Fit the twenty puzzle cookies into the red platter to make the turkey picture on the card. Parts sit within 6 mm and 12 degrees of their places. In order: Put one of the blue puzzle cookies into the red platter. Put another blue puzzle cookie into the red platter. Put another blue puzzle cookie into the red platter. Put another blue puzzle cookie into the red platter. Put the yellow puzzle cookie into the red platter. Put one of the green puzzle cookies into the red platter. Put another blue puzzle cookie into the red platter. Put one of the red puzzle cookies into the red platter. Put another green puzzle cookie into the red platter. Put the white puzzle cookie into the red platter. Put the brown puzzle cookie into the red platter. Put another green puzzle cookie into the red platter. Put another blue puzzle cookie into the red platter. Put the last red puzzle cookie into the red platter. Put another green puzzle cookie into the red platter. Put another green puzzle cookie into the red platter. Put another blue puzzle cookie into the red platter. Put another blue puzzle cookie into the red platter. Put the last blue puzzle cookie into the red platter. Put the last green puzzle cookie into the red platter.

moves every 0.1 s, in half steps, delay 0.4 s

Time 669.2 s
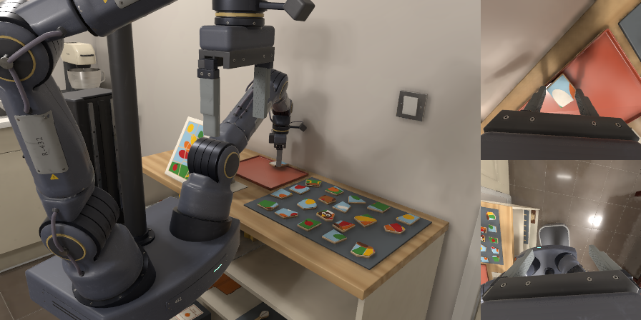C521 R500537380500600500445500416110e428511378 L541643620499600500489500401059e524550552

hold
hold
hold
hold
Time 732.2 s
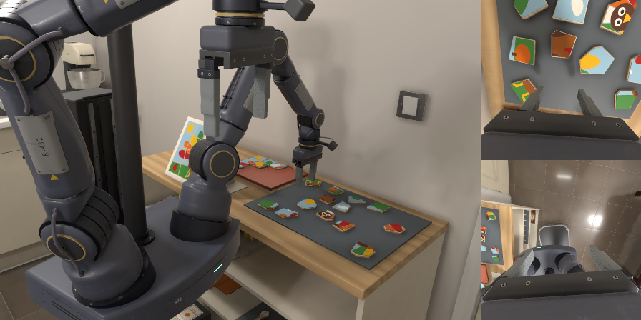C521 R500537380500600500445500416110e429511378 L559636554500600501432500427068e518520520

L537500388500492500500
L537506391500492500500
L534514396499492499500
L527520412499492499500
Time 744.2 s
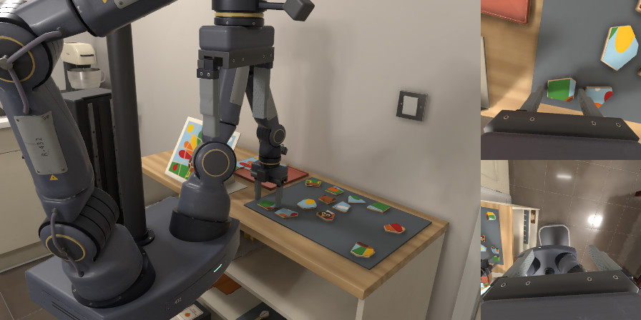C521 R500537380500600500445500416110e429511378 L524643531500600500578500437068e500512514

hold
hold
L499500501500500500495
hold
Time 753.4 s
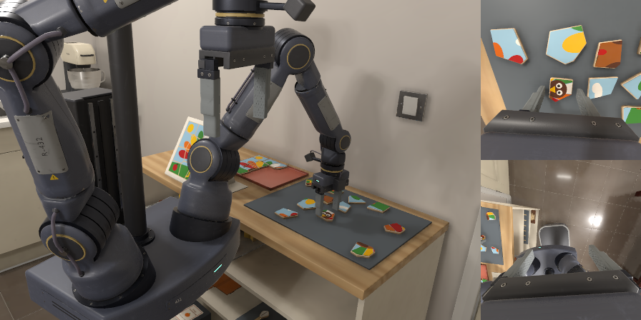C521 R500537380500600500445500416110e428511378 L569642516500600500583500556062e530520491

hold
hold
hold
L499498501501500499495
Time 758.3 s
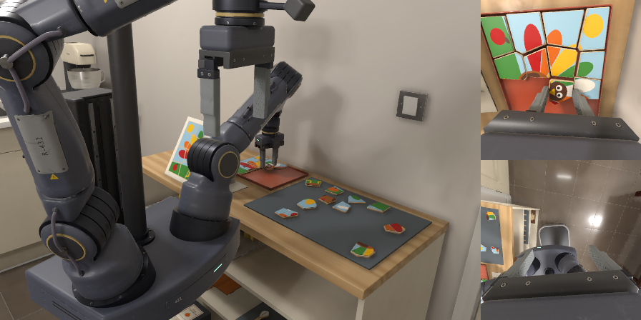C521 R500537380500600500445500416110e428511378 L530642611500600500583500556048e532546542

hold
hold
hold
hold
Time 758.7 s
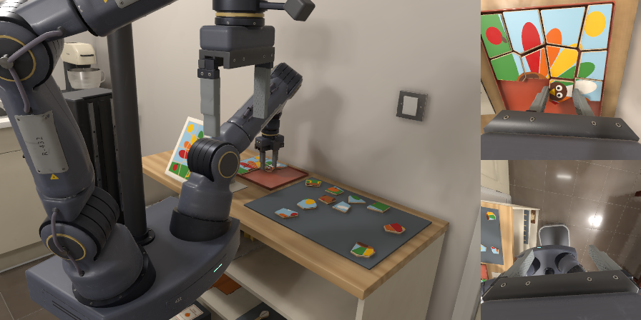C521 R500537380500600500445500416110e428511378 L530644611500600500583500555048e533547542

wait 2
L499486499
L499476496501500499503
L506476489
L512482476500498500500
L526482459
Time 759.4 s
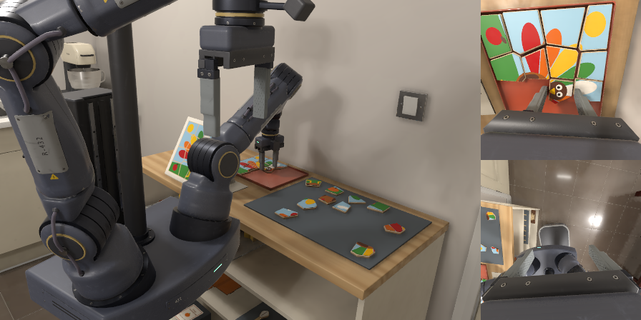C521 R500537380500600500445500416110e428511378 L530644611500600500583500555054e533547542

L536480443500496500500
L548482424500496500500
L555486412500494500500
L560492404500494500500
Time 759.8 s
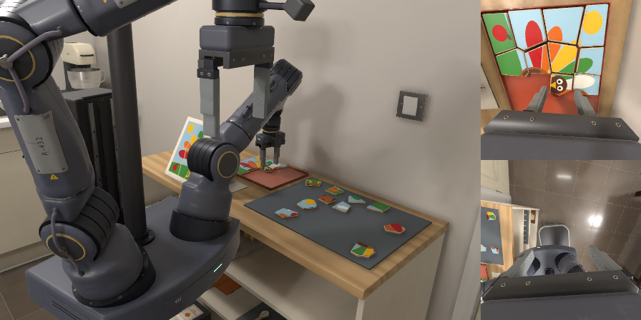C521 R500537380500600500445500416110e428511378 L532640608500600500583500556054e532544539

L562496402500494500500
L560498404500496500500
L561498403500496500500
L560498404499494499500
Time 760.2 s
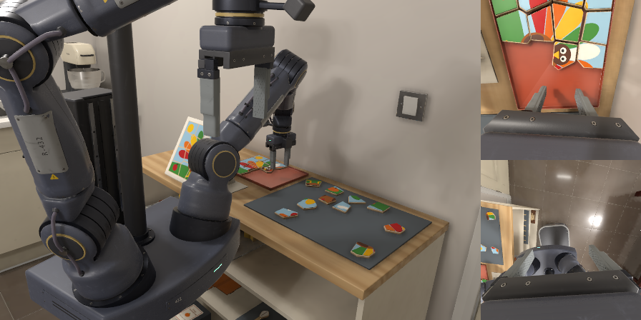C521 R500537380500600500445500416110e428511378 L541636594500600500581500558057e534535528

L561500403499494499500e509488445
L558506409500494500500e515494447
L560514407500494500500
L548520422
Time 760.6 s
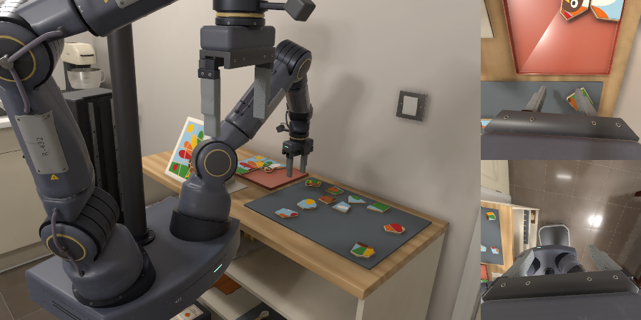C521 R500537380500600500445500416110e429511378 L554636574500600501579500561057e534528516

L537522439
L522516460500498500500
L512510476
L506504489
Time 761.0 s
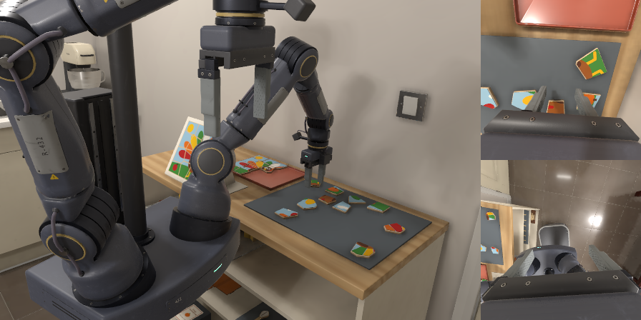C521 R500537380500600500445500416110e429510378 L567638554500600501576500565057e536526505

L500500497499500499500
hold
L497498500
L499500499
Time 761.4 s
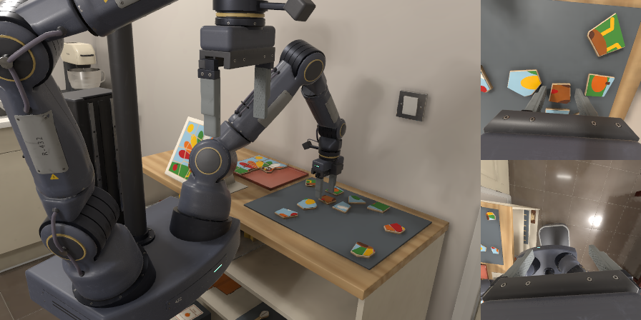C521 R500537380500600500445500416110e428510378 L573641545500600501575500566057e539528500

L497508500
L496516501
L497512500
L497504500
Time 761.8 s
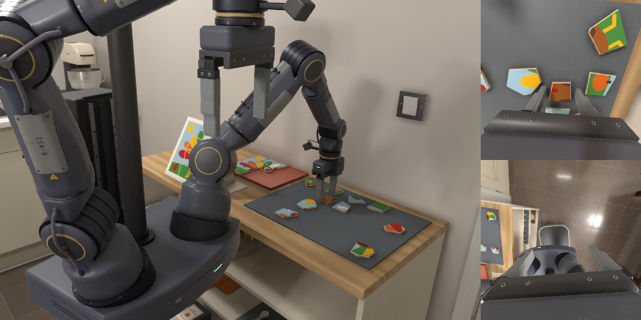C521 R500537380500600500445500416110e428510378 L574642544500600500575500566057e539528500

L497498500500500500500
L497498500500500500483
hold
hold
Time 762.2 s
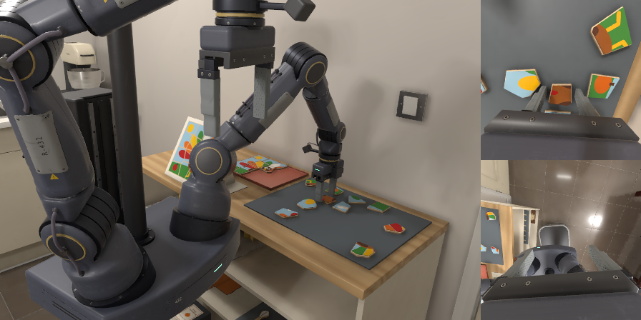C521 R500537380500600500445500416110e428510378 L574644544500600500575500566057e540529501

hold
hold
hold
hold
L497498500500500500495
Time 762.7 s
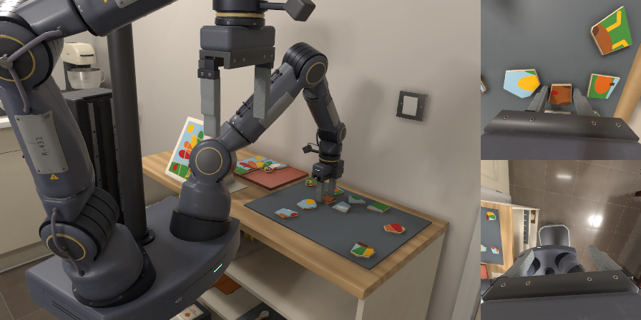C521 R500537380500600500445500416110e428510378 L574644544500600500575500566045e541529501

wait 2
L499486499
L497474500
L494472506500508500500
L487478513500520500500
L479478521500532500500
L471476527500546500500
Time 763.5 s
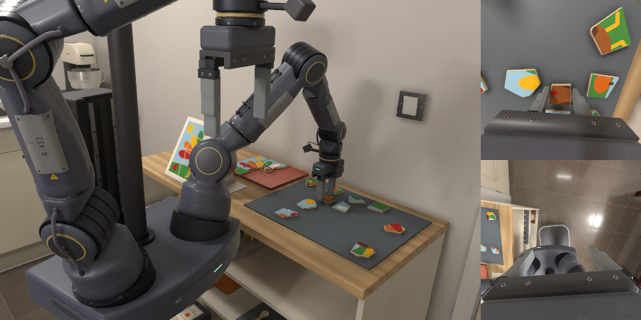C521 R500537380500600500445500416110e428510378 L574643544500600500575500566044e540529501

L464476534500558500500
L458480543500568500500
L455488546500572500500
L455496546500574500500
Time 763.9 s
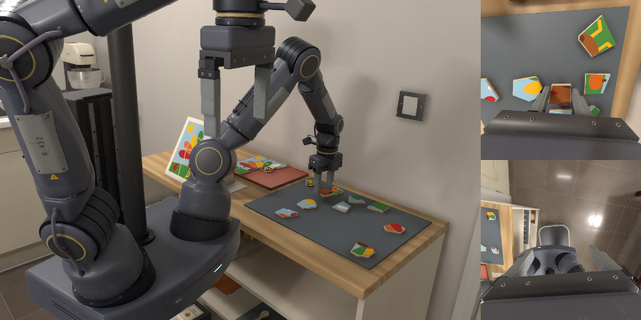C521 R500537380500600500445500416110e428510378 L571638548500600500585500552044e536526502

L455498546500574500500
L457498547500574500500
L457498547500572500500
L455498546500574500500
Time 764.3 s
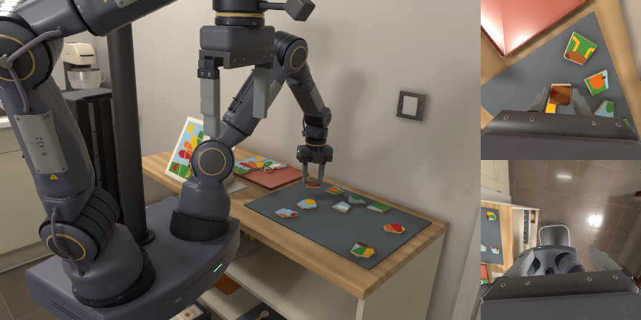C521 R500537380500600500445500416110e428510378 L563635557500600500600500506044e529523510

L455498546500574500500
L455498546500574500500
L457498544500572500500
L457498544500574500500
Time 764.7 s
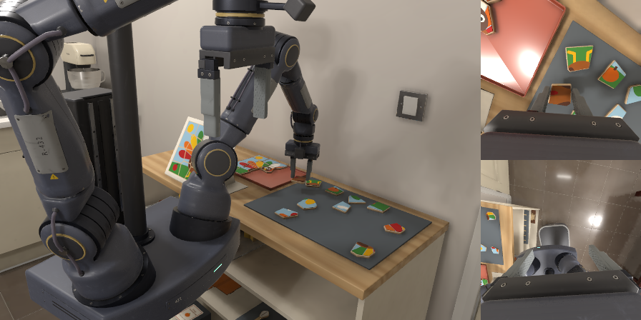C521 R500537380500600500445500416110e428510378 L554635567500600500589500454044e525523517

L455498546501574501500
L455498546500574500500
L455498546500576500500
L455498546501576499500
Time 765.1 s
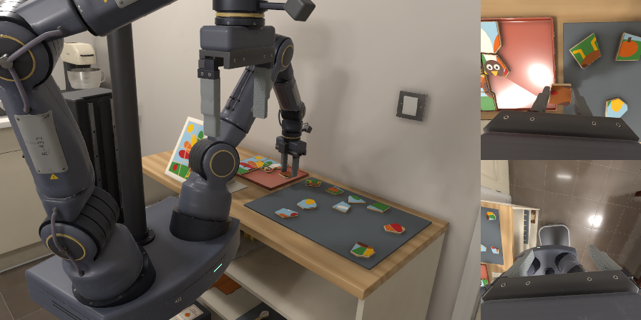C521 R500537380500600500445500416110e428510378 L545635576500600500554500416044e522523523

L455498546501574499500
L457500544500574500500
L455508546500576500500
L457516544500572500500
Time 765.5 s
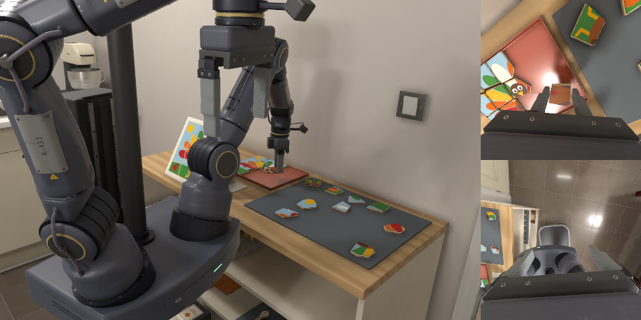C521 R500537380500600500445500416110e428510378 L536635586500600500502500400044e520525528

L462520539501562499500
L471522530503550500500
L480518520503534500500
L487512510500520500500
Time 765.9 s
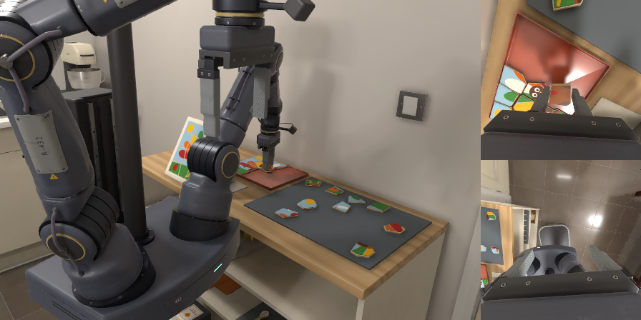C521 R500537380500600500445500416110e428510378 L527636596500600499451499413044e517528535

L493504504500510500500
hold
hold
L500500497
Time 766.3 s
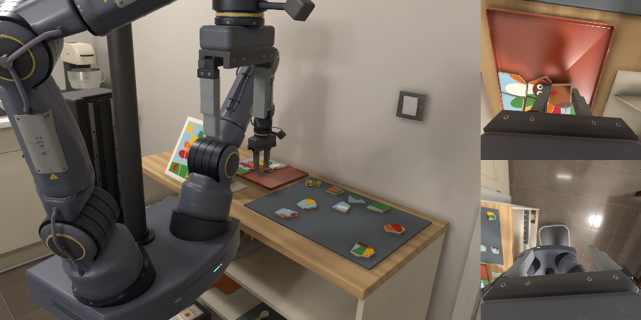C521 R500537380500600500445500416110e428510378 L522641601500600500426500432044e515532541

L500504497500498500500
L497508497
L497510497
L499508499
L500502500500500500510
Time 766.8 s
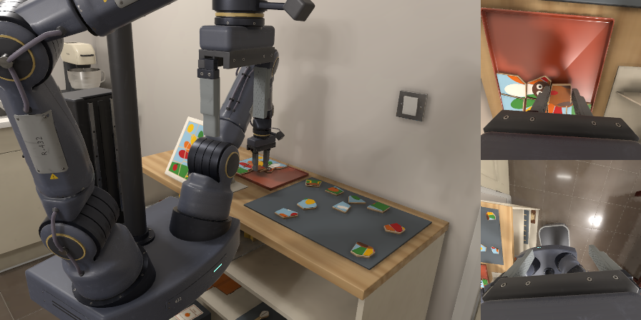C521 R500537380500600500445500416110e428510378 L522641602500600500424500434044e515532542

L499500499500500500506
hold
hold
hold
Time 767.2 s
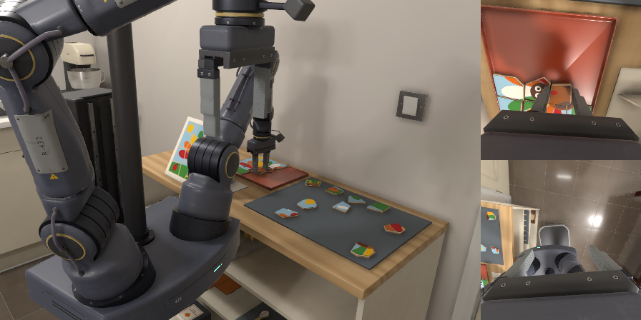C521 R500537380500600500445500416110e428510378 L522644602500600500425500434044e516534543

hold
hold
hold
L499486499
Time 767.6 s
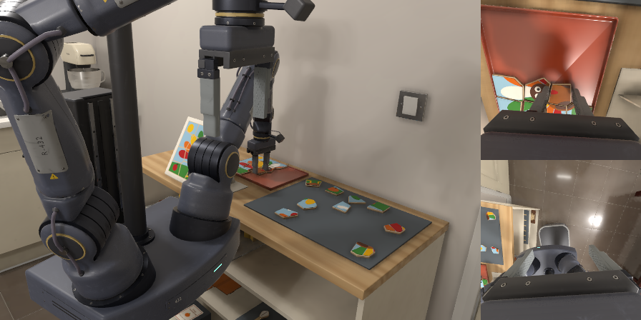C521 R500537380500600500445500416110e428510378 L522644602500600500425500434050e516534543

L499476499500500500514
L507474496500496500500
L520482488499492499500
L535484481500486500500
L548482474500480500500
L565480465500474500500
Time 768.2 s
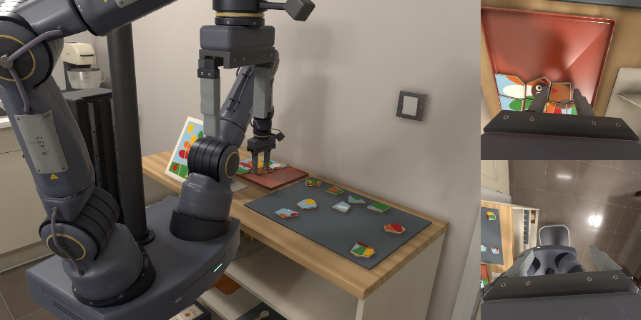C521 R500537380500600500445500416110e428510378 L522641602500600500425500434050e515532542

L574484458500470500500
L580490455500468500500
L579496457500468500500
L581500456500468500500
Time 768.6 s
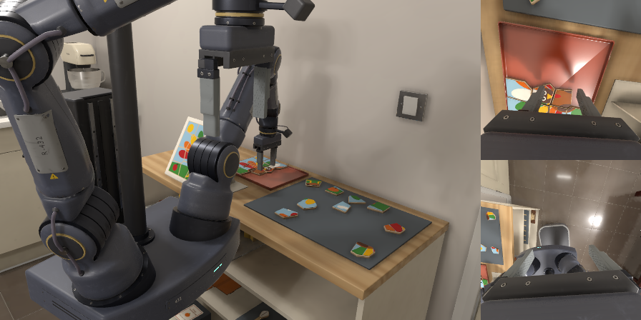C521 R500537380500600500445500416110e428510378 L530637597500600500433500425064e518530537

L577502458500468500500
L580506458501468499500
L579514457500468497500
L566520464499474499500
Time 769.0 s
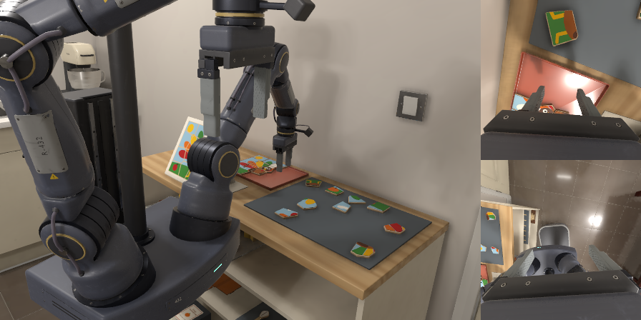C521 R500537380500600500445500416110e428510378 L545636590500600500450500414064e522529533

L549520472500480500500
L532516481500486500500
L517510488500492500500
L507504496
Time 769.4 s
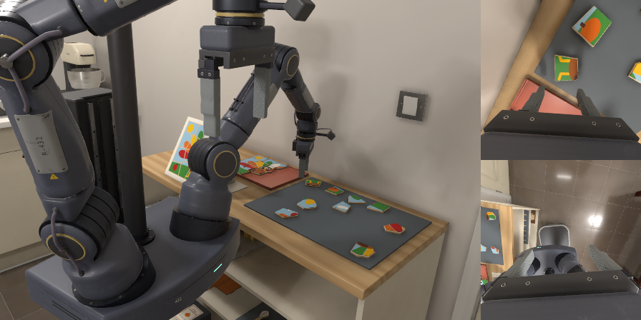C521 R500537380500600500445500416110e428510378 L562638581500600500471500404064e528531529

hold
L497498500
hold
hold
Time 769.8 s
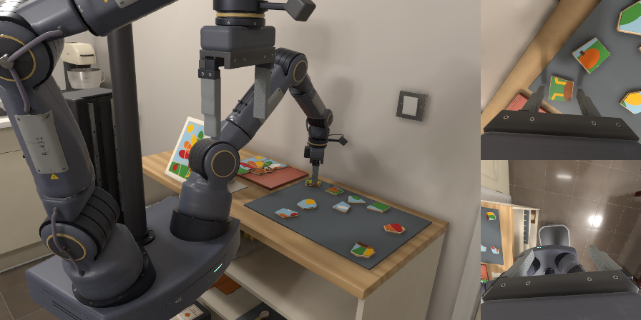C521 R500537380500600500445500416110e428510378 L570642577500600500481500402064e533534528

hold
hold
L494498500
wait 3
L499508499
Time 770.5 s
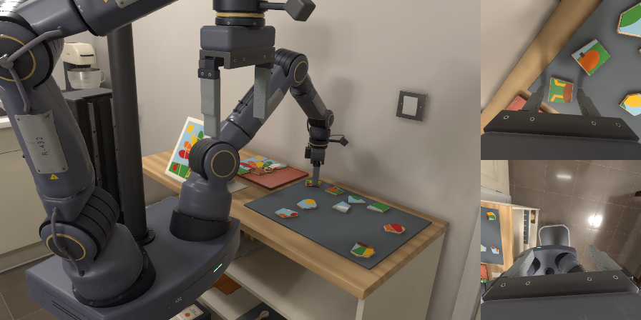C521 R500537380500600500445500416110e428510378 L571642576500600500481500402064e533534528

L499516499501500499483
L499512499
hold
hold
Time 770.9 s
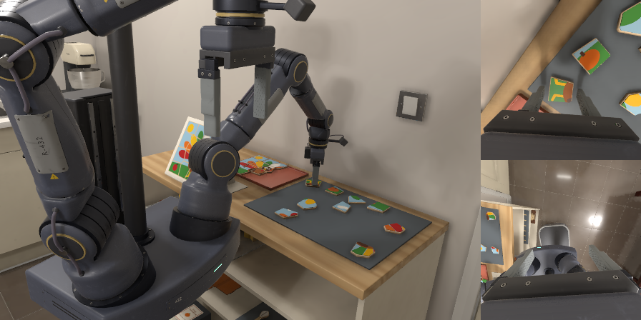C521 R500537380500600500445500416110e428510378 L570642577500600500481500402064e533534528

L497498500
hold
hold
L499498499500500500495
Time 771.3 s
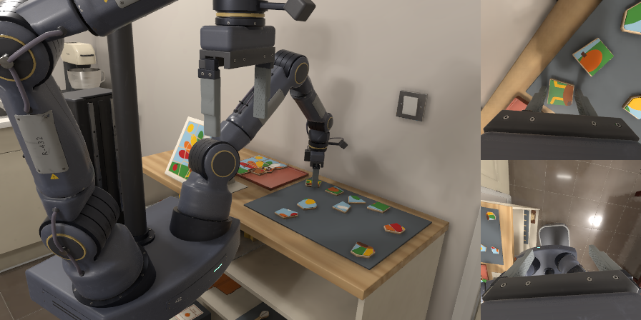C521 R500537380500600500445500416110e428510378 L571644576500600500481500402051e534535528

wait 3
L497486500
L496474499499498499500
L490472502499490499500e494488489
L482478504500482500500
L472478509500468500500
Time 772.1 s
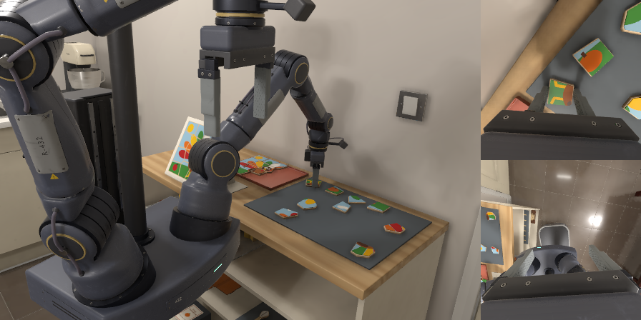C521 R500537380500600500445500416110e428510378 L571644576500600500481500402050e534535528

L462474510500456500500
L451476513500442500500
L444480515500434500500
L441488518500430500500
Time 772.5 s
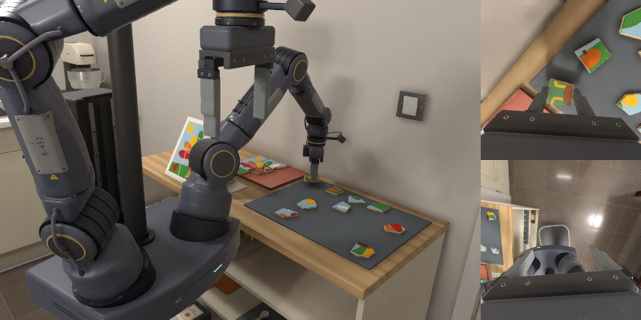C521 R500537380500600500445500416110e428511378 L568639577500600500490500400050e533533526

L439494519500428500500
L439498516500428500500
L438498518500428500500
L439498516500430500500
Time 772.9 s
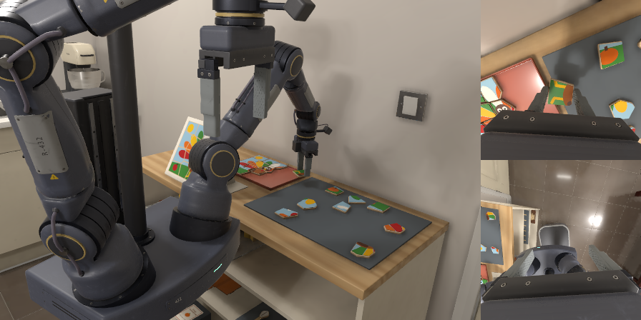C521 R500537380500600500445500416110e428511378 L558635580500600500533500406050e529529525

L439498516500430500500
L442498516500428500500
L441498518500428500500
L439498516500428500500
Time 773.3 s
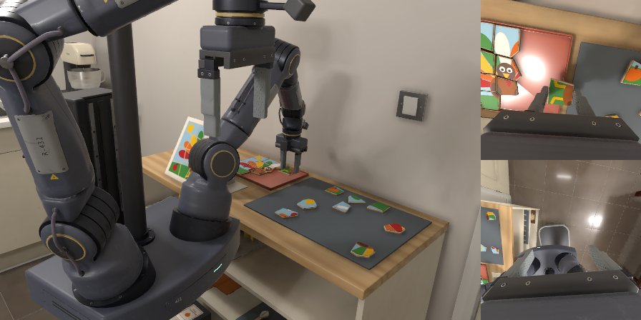C521 R500537380500600500445500416110e429511378 L546635584500600500576500435050e527528525

L438498518500428500500
L439498516500430500500
L439502516500428500500
L441508518500428500500
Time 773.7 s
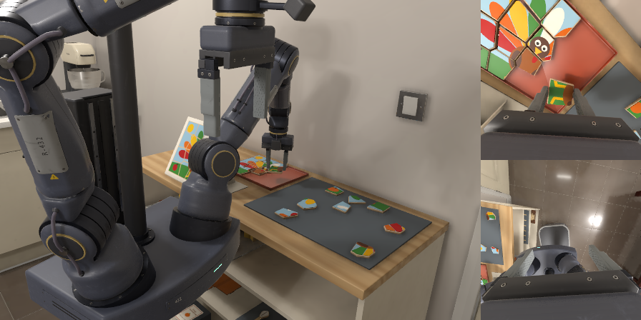C521 R500537380500600500445500416110e429511378 L534635588500600500598500482050e527528526

L441516518500430500500
L451520513500442500500
L462522510500454500500
L473516507500468500500
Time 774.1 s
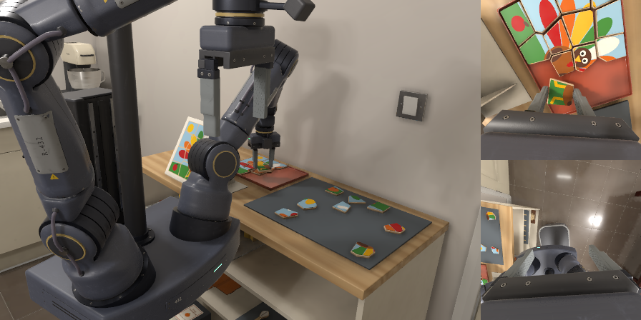C521 R500537380500600500445500416110e429511378 L522636591500600500594500534050e527530528

L482510504501480501500
hold
L496500499500498500500
hold
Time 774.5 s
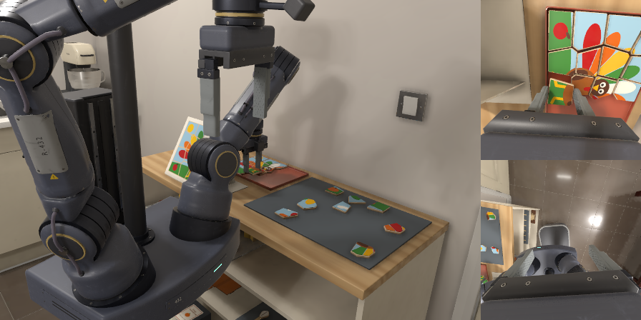C521 R500537380500600500445500416110e429511378 L513640594500600500574500567050e529534533

hold
hold
hold
hold
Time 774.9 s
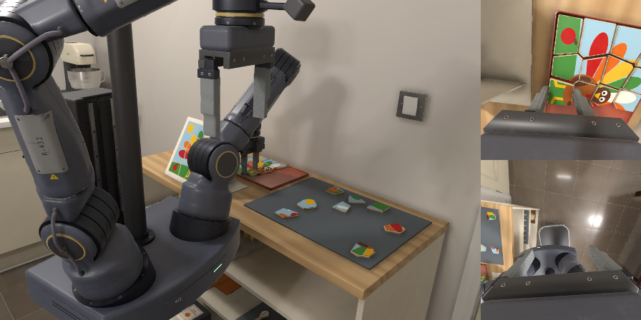C521 R500537380500600500445500416110e429511378 L511641595500600500569500572050e529536534

L500500497
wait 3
L497500500
L497504500
L499508499
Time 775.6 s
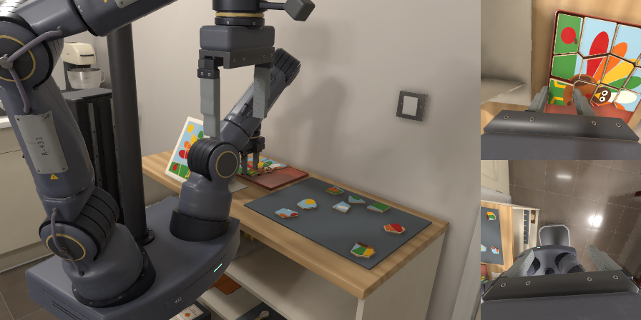C521 R500537380500600500445500416110e429511378 L511641595500600500569500572050e529536534

L497510497
L497506497
L499502499501500499510
L499500499500500500506
hold
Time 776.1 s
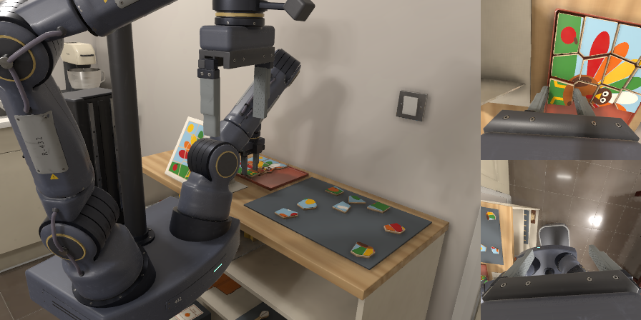C521 R500537380500600500445500416110e429511378 L511642595500600500570500572050e530537535

hold
hold
hold
hold
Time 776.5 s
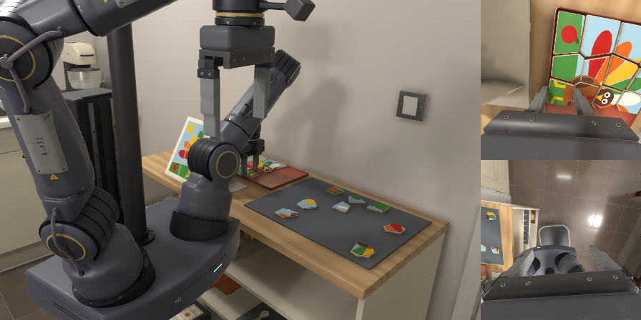C521 R500537380500600500445500416110e429511378 L511644595500600500570500572057e530537535

hold
L499486499
L500476497501498499510
L508476491
L517482483500496500500
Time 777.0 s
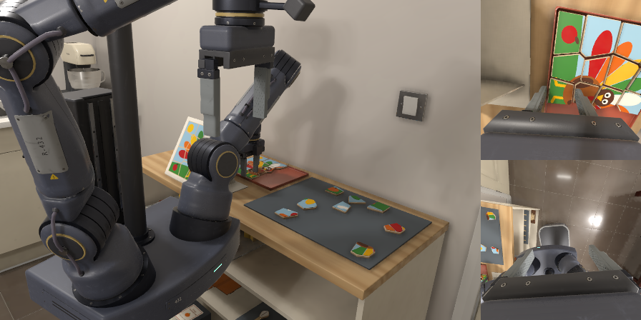C521 R500537380500600500445500416110e429511378 L511644595499600500570500572056e530537535

L532484470500494500500
L542482454500492500500
L550482431500492500500e501466442
L551484416499492499500
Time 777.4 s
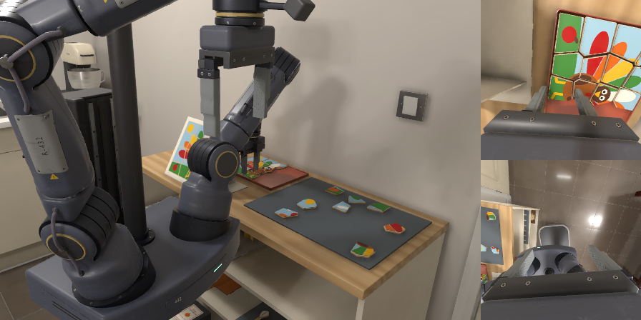C521 R500537380500600500445500416110e429511378 L512640594500600501569500572056e529535533

L543490405499492499500
L530496401500494500500
L523500394500494500500
L517500394
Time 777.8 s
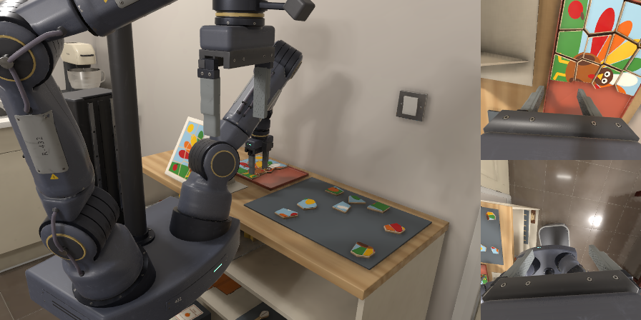C521 R500537380500600500445500416110e429511378 L520637585500600501565500576066e529529524

L516498401500496500500
L517498408
L520500413497496500500
L521500412497496500500
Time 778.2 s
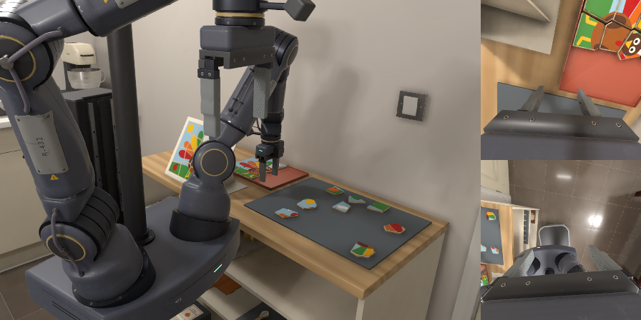C521 R500537380500600500445500416110e429511378 L528636565500600501561500579066e523519512

L523500411500496500500
L524508406500496500500
L523516405
L517520416499498499500
